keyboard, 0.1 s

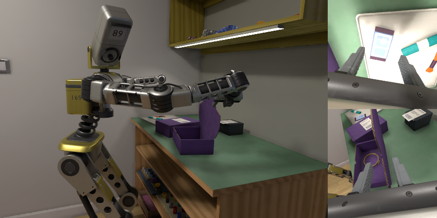R 253 150 1025, -10 53 84, 99 2 11, 40. L -14 280 1671, 0 100 0, -23 0 97, 69. Base. Camera 400, 0 17 99, 100 -2 0

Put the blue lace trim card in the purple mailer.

L> d1 f4
